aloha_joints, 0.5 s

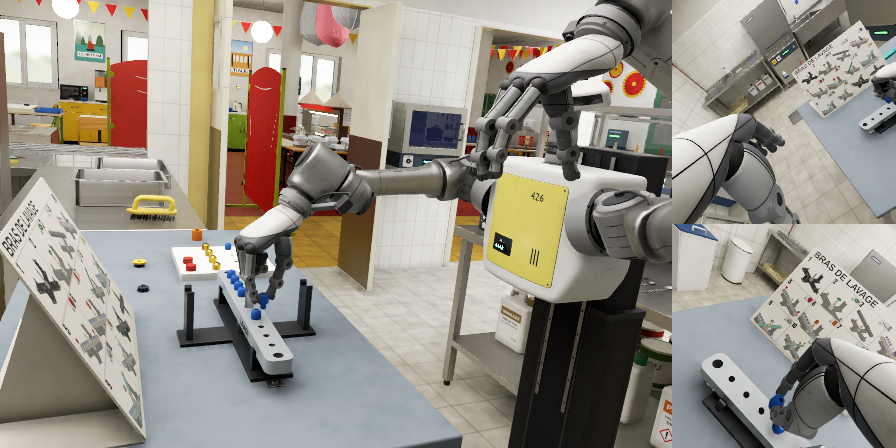R joints 83 23 -64 86 51 -82 65, 732 88 115, -1 -1 -100, 98 22 -1, 4, tips 16 36 134, 19 63 136, 7 49 68, -11 47 60. L joints 66 87 -13 111 91 -104 40, 539 439 385, 0 0 -100, -100 0 0, 104, tips 9 10 133, 25 -112 135, 7 -113 135, -11 -113 131. Torso joints 646. Base. Camera 964 911 440, -39 -89 -23, -92 38 9
[1.146, 1.524, -0.235, 1.939, 1.585, -1.811, 0.702, 1.00, 0.009, 0.010, 0.133, 0.025, -0.112, 0.135, 0.007, -0.113, 0.135, -0.011, -0.113, 0.131, 1.454, 0.397, -1.116, 1.499, 0.896, -1.432, 1.136, 0.04, 0.016, 0.036, 0.134, 0.019, 0.063, 0.136, 0.007, 0.049, 0.068, -0.011, 0.047, 0.060, 0.646, 0.000, 0.000, 0.000]

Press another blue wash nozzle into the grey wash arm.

[1.144, 1.525, -0.233, 1.939, 1.586, -1.809, 0.702, 1.00, 0.009, 0.010, 0.133, 0.025, -0.112, 0.135, 0.007, -0.113, 0.135, -0.011, -0.113, 0.131, 1.414, 0.379, -1.138, 1.493, 0.845, -1.399, 1.153, 0.00, 0.021, 0.055, 0.128, 0.020, 0.044, 0.128, 0.007, 0.049, 0.068, -0.011, 0.047, 0.060, 0.646, 0.000, 0.000, 0.000]
